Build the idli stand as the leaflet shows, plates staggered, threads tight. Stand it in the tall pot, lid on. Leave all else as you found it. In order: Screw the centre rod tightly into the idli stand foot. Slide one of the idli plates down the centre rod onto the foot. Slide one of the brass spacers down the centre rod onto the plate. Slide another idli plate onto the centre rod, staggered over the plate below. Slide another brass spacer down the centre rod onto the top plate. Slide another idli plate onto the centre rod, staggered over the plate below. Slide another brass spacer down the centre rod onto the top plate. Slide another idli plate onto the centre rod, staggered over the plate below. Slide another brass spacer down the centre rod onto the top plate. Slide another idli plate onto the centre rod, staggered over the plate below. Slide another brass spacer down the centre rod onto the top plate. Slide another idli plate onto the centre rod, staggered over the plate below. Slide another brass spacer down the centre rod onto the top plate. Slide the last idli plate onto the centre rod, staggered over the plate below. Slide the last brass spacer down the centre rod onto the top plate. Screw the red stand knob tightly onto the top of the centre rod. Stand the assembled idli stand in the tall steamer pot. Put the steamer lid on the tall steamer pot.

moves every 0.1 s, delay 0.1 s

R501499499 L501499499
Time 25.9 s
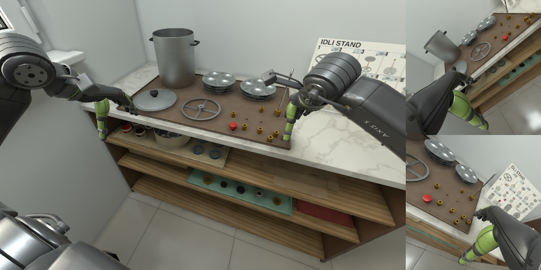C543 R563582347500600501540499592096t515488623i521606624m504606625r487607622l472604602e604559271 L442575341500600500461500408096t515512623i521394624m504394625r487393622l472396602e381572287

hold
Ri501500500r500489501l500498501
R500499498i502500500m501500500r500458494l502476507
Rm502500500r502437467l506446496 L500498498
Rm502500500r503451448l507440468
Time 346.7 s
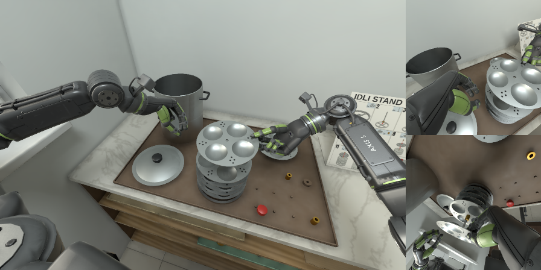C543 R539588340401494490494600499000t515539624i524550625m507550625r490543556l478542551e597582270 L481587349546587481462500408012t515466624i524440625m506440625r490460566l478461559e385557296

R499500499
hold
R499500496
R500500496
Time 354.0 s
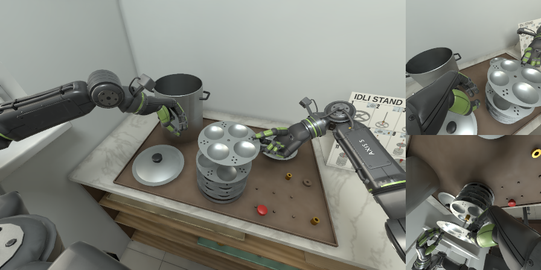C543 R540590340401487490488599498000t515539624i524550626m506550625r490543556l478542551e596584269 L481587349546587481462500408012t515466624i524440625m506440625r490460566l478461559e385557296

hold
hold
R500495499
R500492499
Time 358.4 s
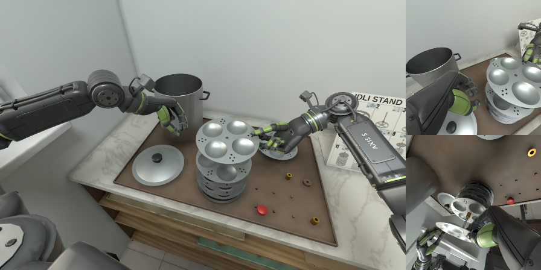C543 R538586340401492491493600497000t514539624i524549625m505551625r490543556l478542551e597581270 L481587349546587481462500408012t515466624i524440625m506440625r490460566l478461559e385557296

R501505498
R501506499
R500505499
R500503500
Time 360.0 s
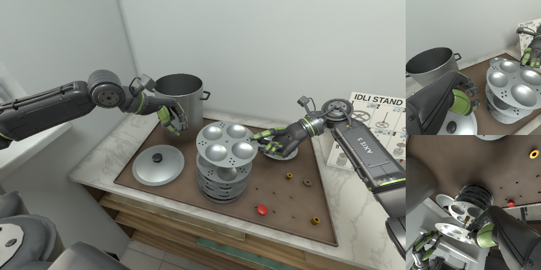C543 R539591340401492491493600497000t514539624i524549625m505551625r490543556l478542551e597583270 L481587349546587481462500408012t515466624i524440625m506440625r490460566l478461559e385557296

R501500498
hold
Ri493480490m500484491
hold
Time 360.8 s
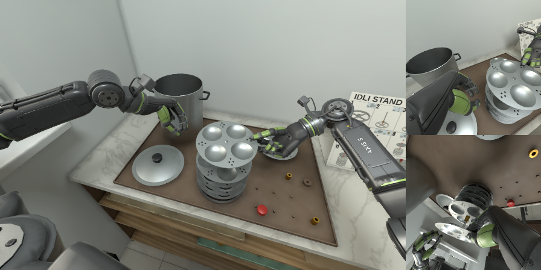C543 R538590340401493491493600497000t514539624i524549625m506551626r490543556l478542551e597583270 L481587349546587481462500408012t515466624i524440625m506440625r490460566l478461559e385557296

R501491499
R501492499
R501495498
hold
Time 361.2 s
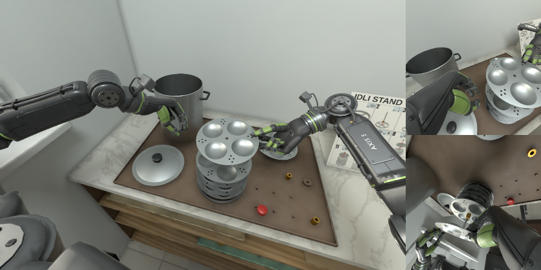C543 R538586340401493491493600497000t515539624i524549625m507551626r490543556l478542551e597582270 L481587349546587481462500408012t515466624i524440625m506440625r490460566l478461559e385557296

hold
hold
hold
R501502497
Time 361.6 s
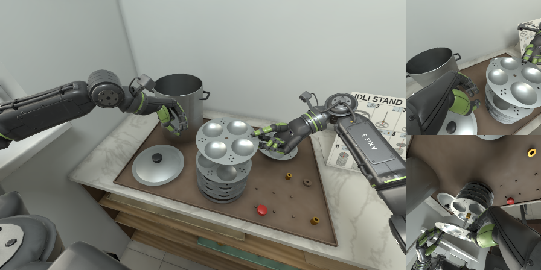C543 R538586340401492491493600497000t515539624i524549625m507551626r490543556l478542551e597582270 L481587349546587481462500408012t515466624i524440625m506440625r490460566l478461559e385557296

R501505496
R501506497
R500505498
R500503500
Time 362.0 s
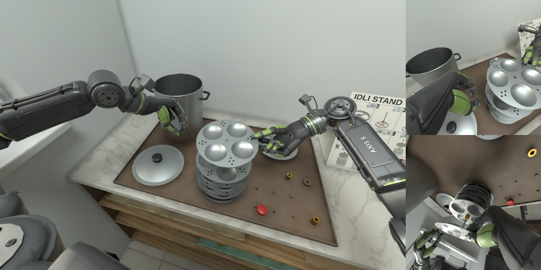C543 R538589340401492491493600497000t515539624i524549625m507551626r490543556l478542551e597583269 L481587349546587481462500408012t515466624i524440625m506440625r490460566l478461559e384557296

R501501501
R499500499
R498500497t507539476i494481490m498485491
R499500495
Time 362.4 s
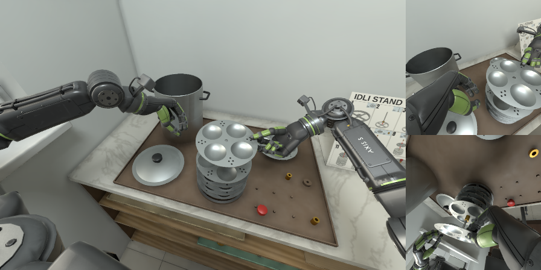C543 R538590340401492491493600497000t515539624i524549625m507551626r490543556l478542551e597583270 L481587349546587481462500408012t515466624i524440625m506440625r490460566l478461559e385557296

R501499494
R504499496
R505499498
R503500501
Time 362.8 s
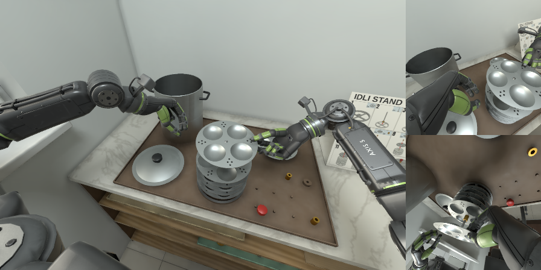C543 R538590339401492491493600497000t515540624i524550625m507552626r490543556l478542551e597584269 L481587349546587481462500408012t515466624i524440625m506440625r490460566l478461559e385557296

R503500503
R502502501
R501504497
R501503497
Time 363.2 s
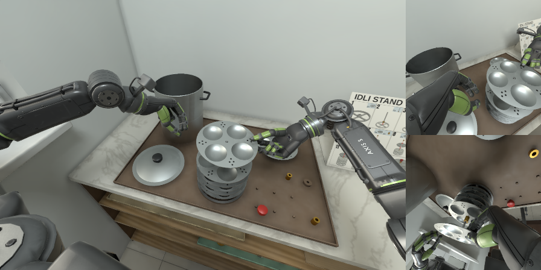C543 R539591340401492491493600497000t515540624i524550625m507552625r490543556l478542551e597584269 L482587349546587481462500408012t515466624i524440625m506440625r490460566l478461559e385557296

R501501498
hold
hold
R501495498
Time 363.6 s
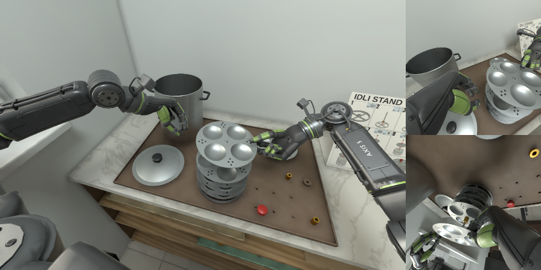C543 R538592340401492491493600497000t515540624i524550626m507552625r490543556l478542551e597584269 L481587349546587481462500408012t515466624i524440625m506440625r490460566l478461559e385557296

R501492498
R501490499
R501489499
R501490498t508539477m498484490
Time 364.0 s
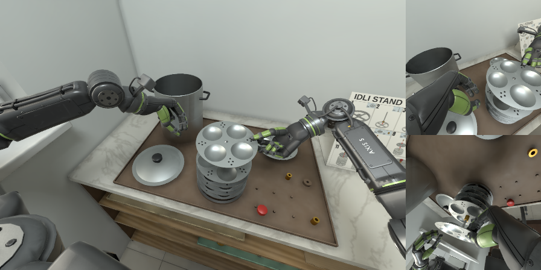C543 R538589340401493491493600497000t515540624i524550626m507552625r490543556l478542551e597583269 L481587349546587481462500408012t515466624i524440625m506440625r490460566l478461559e385557296

R501492498
R501495498
hold
hold
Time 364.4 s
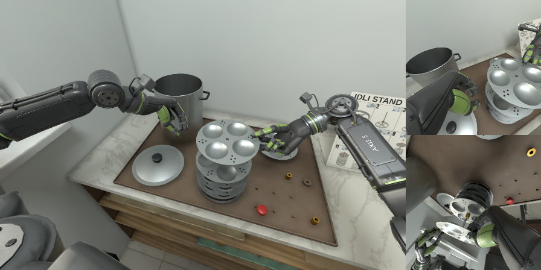C543 R538587340401492491493600497000t515540624i524550626m506551625r490543556l478542551e597582270 L481587349546587481462500408012t515466624i524440625m506440625r490460566l478461559e384557296

hold
hold
R500502500
R500505501
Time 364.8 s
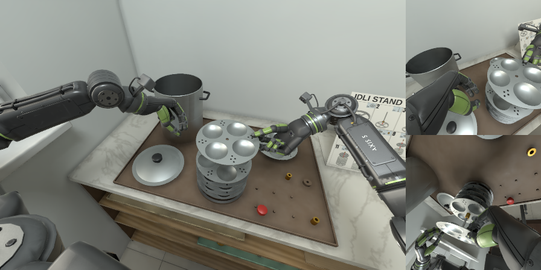C543 R538587340401492491493600497000t515540624i524550626m506551625r490543556l478542551e597582270 L481587349546587481462500408012t515466624i524440625m506440625r490460566l478461559e385557296

R500506500
R501505499
R501503500
R501501501
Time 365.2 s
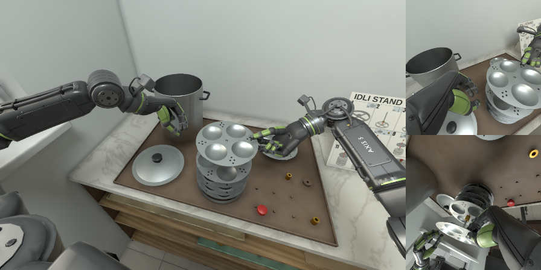C543 R538590340401492491493600497000t515540624i524550626m506551625r490543556l478542551e596583270 L481587349546587481462500408012t515466624i524440625m506440625r490460566l478461559e385557296

R499500499
R497499497
R499500495
R501500494
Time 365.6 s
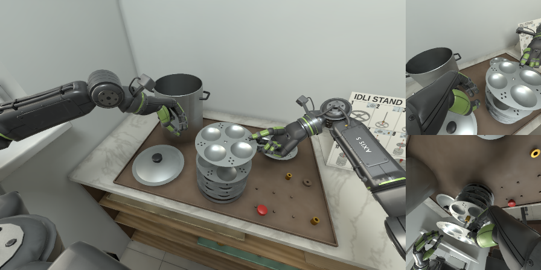C543 R538590340401492491493600497000t515540624i524550626m506551625r490543556l478542551e596583270 L481587349546587481462500408012t515466624i524440625m506440625r490460566l478461559e385557296

R503499495
R505499498
R504499501
R503500503
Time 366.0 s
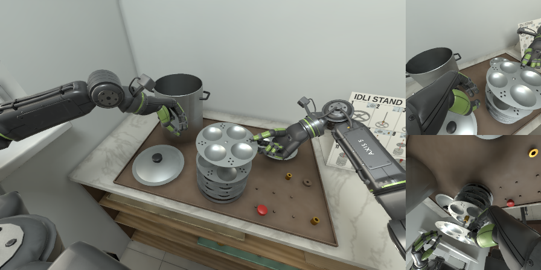C543 R538591340401492491493600497000t515540624i524550626m506551625r490543556l478542551e597584269 L481587349546587481462500408012t515466624i524440625m506440625r490460566l478461559e385557296

R502503501
R501505498
R500503497
hold
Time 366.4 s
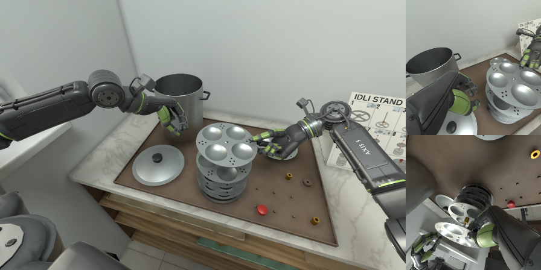C543 R538592340401492491492600497000t515540624i524550626m506551625r490543556l478542551e596584270 L481587349546587481462500408012t515466624i524440625m506440625r490460566l478461559e385557296

hold
hold
R501501498501500496500
R501505498501500491500
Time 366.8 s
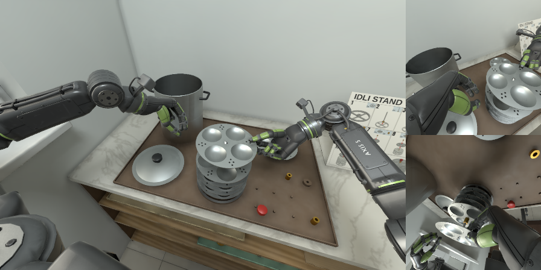C543 R538593340401493491493600497000t515540624i524550626m506551625r490543556l478542551e596584269 L481587349546587481462500408012t515466624i524440625m506440625r490460566l478461559e385557296

R501509498501500486500
R501514498502500483500
R501515499502500483500
R501514499501500485500
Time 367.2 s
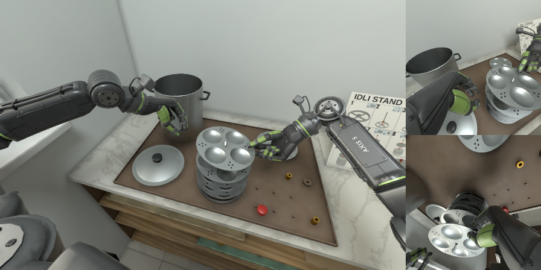C543 R538599340402515491516599500000t515541624i524551626m506552625r490543556l478542551e598581270 L481587349546587481462500408012t515466624i524440625m506440625r490460566l478461559e385557296

R501509499501500489500t506537477i493478489
R501505498501500492500t504529485i495483492m499487493
R501502498t501511496i498494498m500495498
R501500498t500499500i500501500m499501500
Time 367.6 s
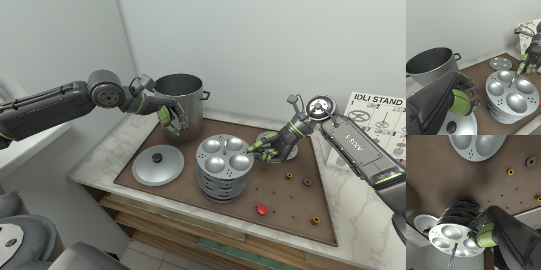C543 R538603340405531491531595501000t515541623i524551626m507552626r490543556l478542551e597579271 L481587349546587481462500408012t515466624i524440625m506440625r490460566l478461559e385557296

Rt500497500i500503500m499503500
Rt500496500i500504500m500505500
Rt500493500i501512500m500508499r500499502l500498504
Rt500492500i501515499r500498506l500499503
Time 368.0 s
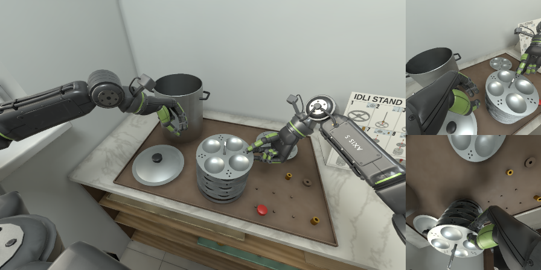C543 R538603340405531491531595501004t515536624i523552626m506556626r490543556l478542551e597579271 L481587349546587481462500408012t515466624i524440625m506440625r490460566l478461559e385557296

Rt500497501i500512500m500504500r500499504l501498505
Rt500501500i499502499l501499503
Ri499497499r500500502l500500502
Ri500496499l500500502
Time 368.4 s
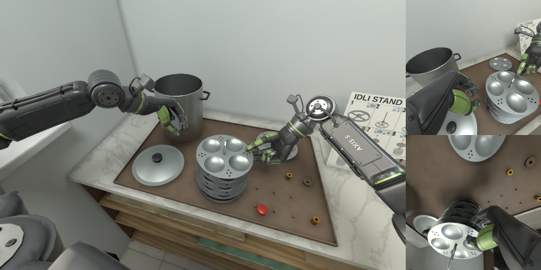C543 R538603340405531491531595501016t515531624i524564626m506561625r490541561l479539556e597579271 L481587349546587481462500408012t515466624i524440625m506440625r490460566l478461559e385557296

Rr500500502
Rr500500502l500500502
Rr500500502
Rl500500502
R501499499r500499501l501500501
R508498499r500499501
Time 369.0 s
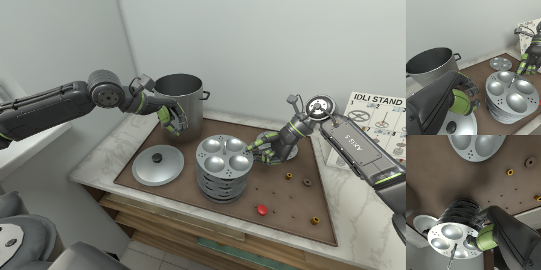C543 R538603340405531491531595501014t515532624i524561625m506561625r490541565l478539559e597579271 L481587349546587481462500408012t515466624i524440625m506440625r490460566l478461559e385557296

R516496500r500499501
R521492501
R522489501501500499500t500495500i500506500m500505500
R522491500505498496500
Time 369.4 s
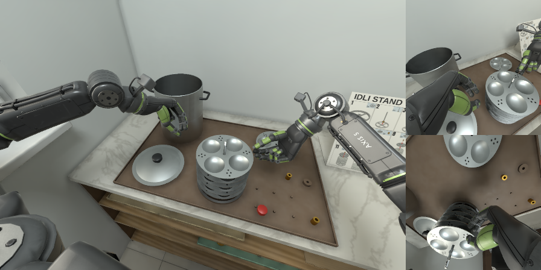C543 R545601341405531491531595501014t515532624i524561625m506562625r490540566l479539559e599577271 L481587349546587481462500408012t515466624i524440625m506440625r490460566l478461559e385557296

R522497499510495492500i500504500m500504500
R523506499517491486500t500498500e511500490
R525514498523489482500
R526519497526488480500
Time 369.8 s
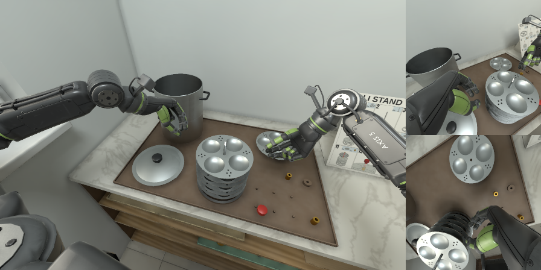C543 R555603341413548490544587523024t515527624i524567625m506567625r490540566l479539559e603575268 L481587349546587481462500408012t515466624i524440625m506440625r490460566l478461559e385557296

R527521497527487479500
R528522497528486479500
R527522496527487479500
R525520496525488481500
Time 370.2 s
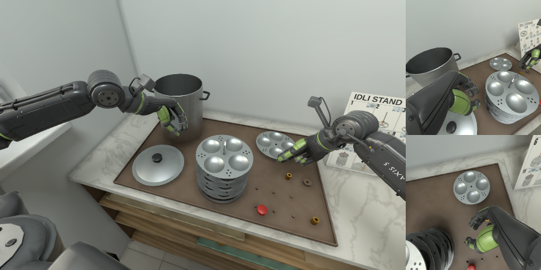C543 R569614341434575500558551563025t515527624i524567625m506567625r490540566l479539559e613578256 L481587349546587481462500408012t515466624i524440625m506440625r490460566l478461559e384557296

R522518496523489483500
R519517497520491485500
R516517497516492487500
R511518497512495491500
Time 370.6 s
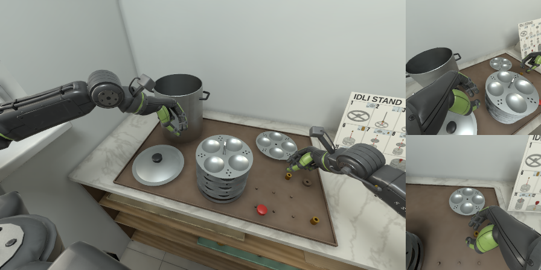C543 R578622341454587518555512583025t515527624i524567625m506567625r490540566l479539559e619583243 L481587349546587481462500408012t515466624i524440625m506440625r490460566l478461559e384557296

R506519497507497495500
R503516498503499498500
R502511500
R500506500
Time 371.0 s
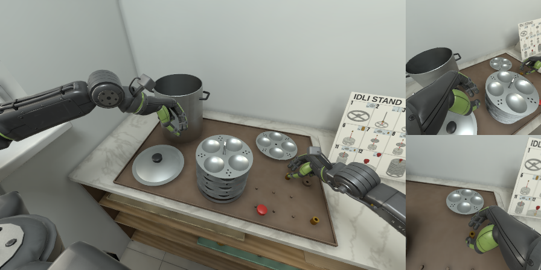C543 R581630341460588524551500586025t515527624i524567625m506567625r490540566l479539559e620587237 L481587349546587481462500408012t515466624i524440625m506440625r490460566l478461559e384557297

R500501499
hold
hold
R503504500
R505509501
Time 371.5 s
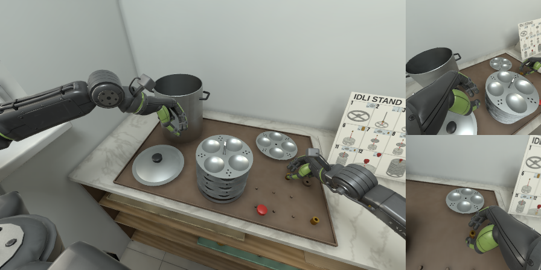C543 R581631341460588524552500586025t515527624i524567625m506567625r490540566l479539559e619587237 L481587349546587481462500408012t515466624i524440625m506440625r490460566l478461559e384557297

R505512500
R503511500t500504500i500496500m500495500
R502509499
R500507499t500504500i500496500m500495500
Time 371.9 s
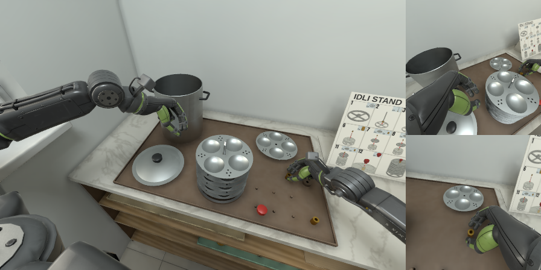C543 R583636341460588524552500586023t515528624i524566625m506566625r490540566l479539559e619589237 L481587349546587481462500408012t515466624i524440625m506440625r490460566l478461559e384557296

R500504499t500503500i500496500m500495500
Rt500503500i500496500m500495500
Rt500503500i500495500
Rt501500500i500499500m500499499
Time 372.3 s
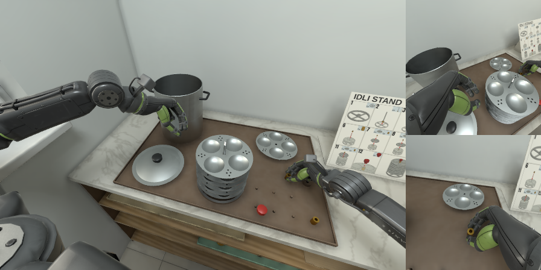C543 R583638342460588524552500586013t515532624i524560625m506559626r490540566l479539559e618590237 L481587349546587481462500408012t515466624i524440625m506440625r490460566l478461559e384557297

Rt501505498i499499499m500497498
Rt501509497i499497498m500496498r500500497l500500498
Rt500510497i499496498
Ri499495499r500500497l501500497
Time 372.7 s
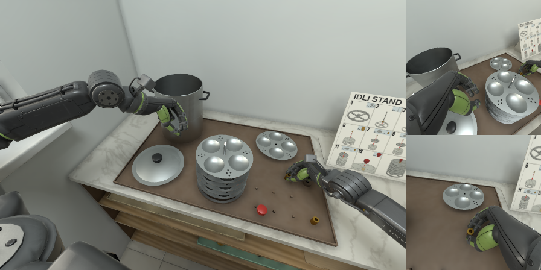C543 R583638342460588524552500586011t516533624i524560625m506558625r490540565l479539559e618590237 L481587349546587481462500408012t515466624i524440625m506440625r490460566l478461559e384557296

R500498499t500508498r500500497
R500491499r500500497l501500498
R499482498t501506499i499496499r500500497l500500498
R493474497500499499500r500500497l500500498
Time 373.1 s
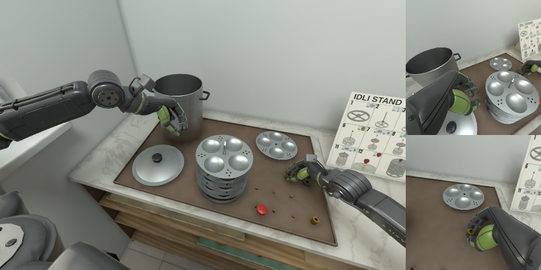C543 R583637341460588524552500586011t515533624i524560625m506558625r490540561l479540556e618589237 L481587349546587481462500408012t515466624i524440625m506440625r490460566l478461559e384557296

R484469496l500500498
R472462494499498498500r500501498l500501498
R462455492499497497500
R457451491499497497500t501508498l500501499
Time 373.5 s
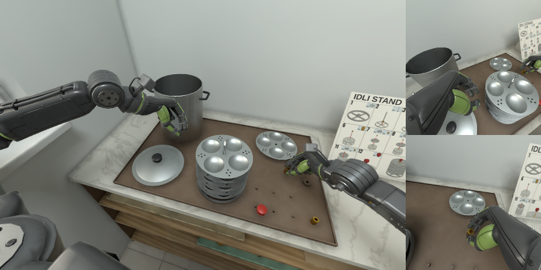C543 R576624340461589523550500586011t515533624i523560626m506558625r491540558l479540553e619585240 L481587349546587481462500408012t515466624i524440625m506440625r490460566l478461559e384557297

R456449491498498497500t501509497i499495498r499501499l500501499
R456449490498498497500t501510497i499494498m500495498
R456450490498497497500r500501499l500501499
R457451490498497497500r500502499
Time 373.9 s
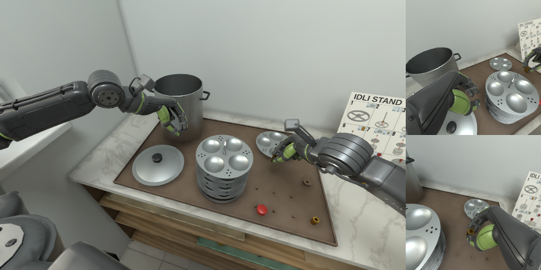C543 R557602336465592520547499588010t515533624i523560625m506558625r490541557l478541552e616578252 L481587349546587481462500408012t515466624i524440625m506440625r490460566l478461559e384557296

R459453491498498497500
R460461494498498498500
R462472497499498498500
R467487501t501508498i499495499m499496499
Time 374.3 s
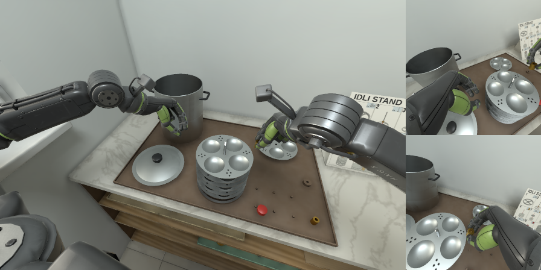C543 R538583333468593516544500590010t515533624i524560625m507558625r490543556l478542551e606566268 L481587349546587481462500408012t515466624i524440625m506440625r490460566l478461559e385557296

R472498504t501506499i499496499m499497499
R480501504
R488501502t501506498
R495500501e496494503
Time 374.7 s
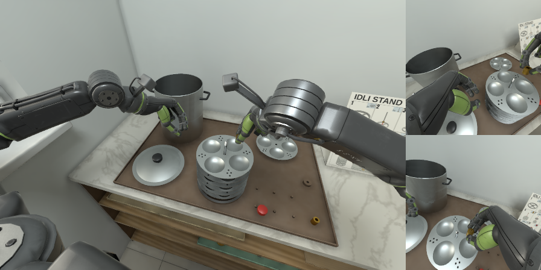C543 R525580334469594515543500590011t515533624i523560626m506558626r490543556l478542551e596562276 L482587349546587481462500408012t515466624i524440625m506440625r490460566l478461559e385557296

R499499499e501490500
Re503493499
hold
hold
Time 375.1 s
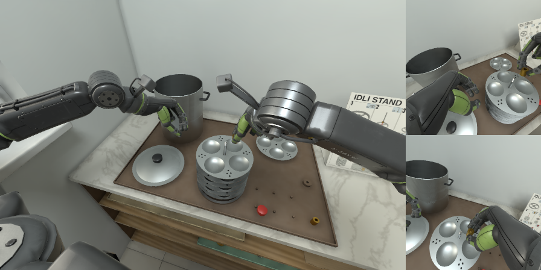C543 R524580335469594515543500590011t515533624i523560626m506558625r490543556l478542551e596559277 L481587349546587481462500408012t515466624i524440625m506440625r490460566l478461559e385557296

hold
hold
R493501503
R486503507
